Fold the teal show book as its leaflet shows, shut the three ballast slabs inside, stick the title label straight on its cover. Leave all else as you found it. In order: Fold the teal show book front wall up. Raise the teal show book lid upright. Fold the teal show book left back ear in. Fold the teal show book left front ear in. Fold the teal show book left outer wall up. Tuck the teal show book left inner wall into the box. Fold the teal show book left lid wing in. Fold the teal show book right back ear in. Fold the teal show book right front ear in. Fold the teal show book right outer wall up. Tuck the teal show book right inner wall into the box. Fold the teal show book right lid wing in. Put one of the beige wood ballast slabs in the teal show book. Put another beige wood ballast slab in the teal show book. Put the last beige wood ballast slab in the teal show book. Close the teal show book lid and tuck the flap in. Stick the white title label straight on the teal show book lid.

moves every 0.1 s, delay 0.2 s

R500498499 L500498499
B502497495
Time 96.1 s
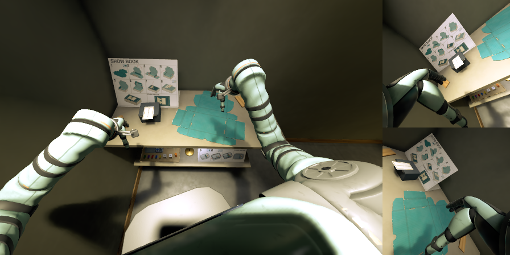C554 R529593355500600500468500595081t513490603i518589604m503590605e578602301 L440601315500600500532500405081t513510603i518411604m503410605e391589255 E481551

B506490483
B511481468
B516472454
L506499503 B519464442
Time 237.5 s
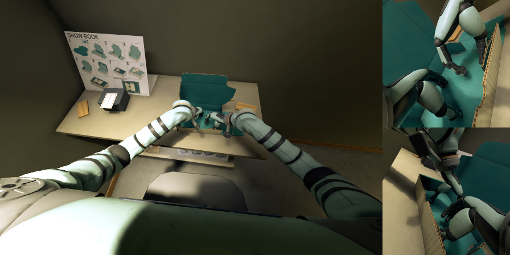C562 R520640330469595497441483579025t513518605i518556605m503555605e597603260 L505644342500600500442500419059t513496605i518425605m503425605e431609280 E506556

R510499510
R517499513t500495500i500505500m500506500
R521500512i500504500m500504500
R523499508i500505500m500504500
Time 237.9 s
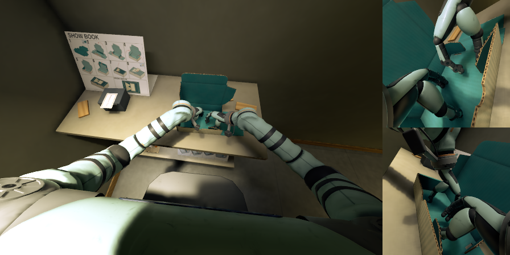C561 R522640333469595497441483579028t513518605i518558605m503559605e598601261 L505644342500600500442501419059t513496605i518425605m503425605e432609280 E506556

R525498502t500497500i500505500m500504500
R525494497
R524485492
R517474491
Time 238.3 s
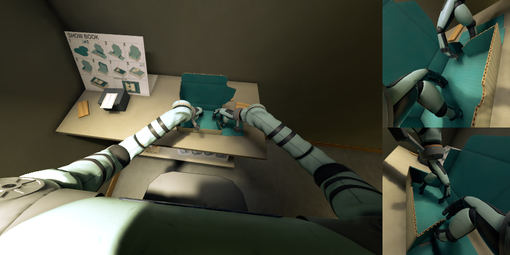C561 R532640336469595497441483579037t513515605i518564605m503564605e603597261 L505644342500600500442501419059t513497605i518425605m503425605e431609280 E506556

R507464495
R501468499
R499484500
hold
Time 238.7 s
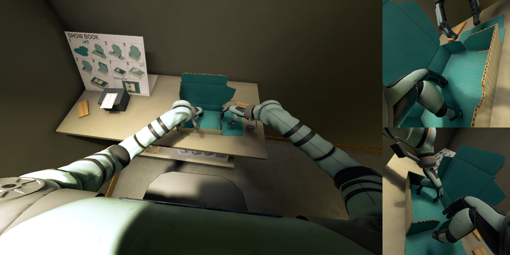C561 R540629334469595497441483579040t513513605i518566605m503565605e611591259 L505645342500600500442501419059t513496605i518425605m503425605e431609280 E506556

R499499499
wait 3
R499499499
hold
R499499499
hold
hold
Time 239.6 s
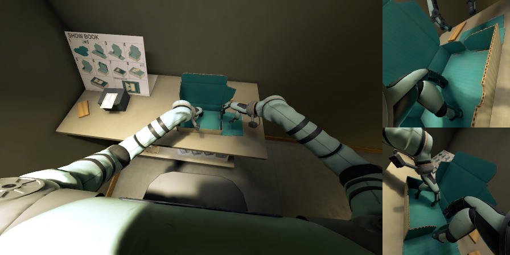C561 R540625334469595497441483579040t513513605i518566605m503565605e613589260 L505645342500600500442501419059t513497605i518425605m503425605e431609280 E506556

R507499499500506504500t500495500i500504500m500505500 L499478499t500493500i500506500m500505500
R514500499499512509500i500505500 L499456499t501483499i499513500m500509499
R516500499499513511500 L499453495499496498500t501473497i499519499m500512499
R516500499499514510500 L499462489498492495500t500501500i500501500m500501500
R517500498499514510500e500510477 L500477485498489493500t499504500i500501500m500503501
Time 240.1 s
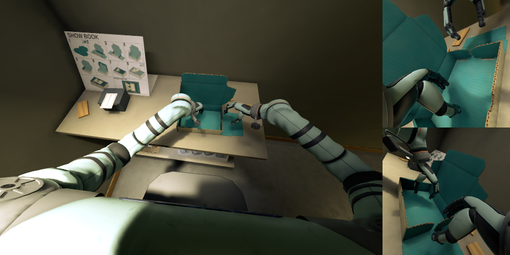C562 R544626334460592500452479585048t513509605i518569605m503569605e614590255 L505633341501600500443501418042t513487604i518433605m503431605e432608282 E506556

R516500498499514511500e499510477 L500492482497487492500t499502501i500503501m500504501
R515500499499514510500 L499499480497486491500t500497500i500505500m500510500e498509483
R515500499499514510500 L500500480497485490500t500496500i500505500m500505500e493507486
R515500499499514511500 L500500480496485490500t500496500i500503500m500505500e497508483
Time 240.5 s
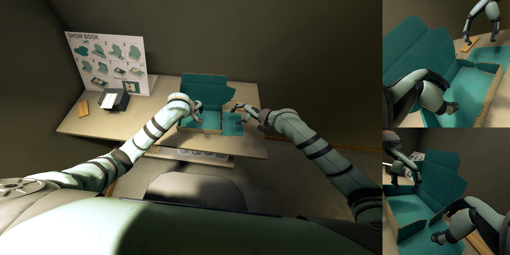C561 R551626334447584508475475594050t513508605i518571605m503570605e615593245 L506625335513599498458503409033t513483604i517439606m503437605e434611277 E506556

R516501499500514510500 L500501480496486491500t501491498i500507498m500502499e498508481
R516501499500514510500 L500501480497486491500t500499500i500502500m500502500e496507482
R514500499499514511500 L499501481497486491500t500497500i500503500m500502500e499507481
R514500499499514510500 L499500488498492495500t501490497i500507498m500504499
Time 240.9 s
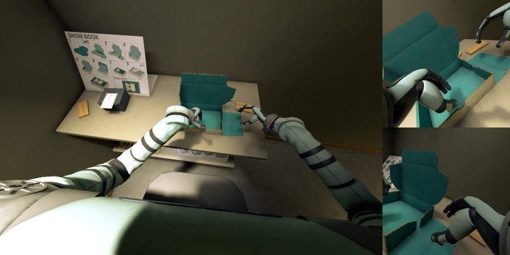C561 R558626334437575520500474597050t513508605i518571605m503570605e614597236 L507626326528596497480503402020t513477604i517445605m503443605e432615269 E506556

R515500499499513510500 Lt500499500i500501500m500501500
R515501499499514511500 L499499500500500500500t499503501i500496501
R515501499499514511500 Lm500498501
R514502498499514510500 L499499499
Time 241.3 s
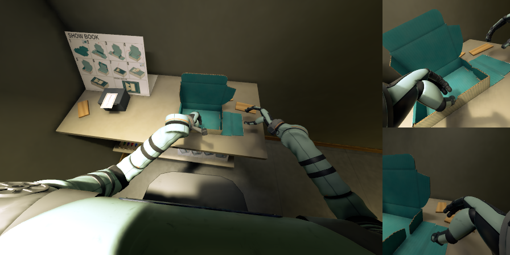C561 R565626335430564532524478595050t513508605i518571605m503570605e610601229 L507626322534594498491502400013t514473603i517448604m503445605e432617264 E506556

R514505498499513509500 L499499499
R513519498499510507500
R510532498499507505500
R506522499500504503500
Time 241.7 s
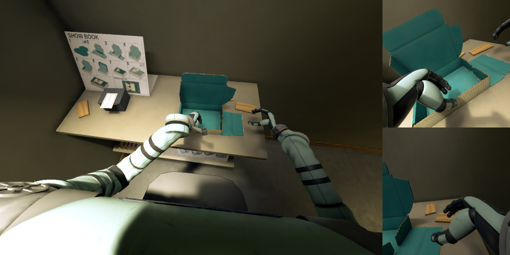C561 R572629335429554545545485588050t513508605i518571605m503570605e602607222 L507626322534594498491502400022t512478605i517443606m503444605e432617264 E506556

R502507500
hold
hold
hold
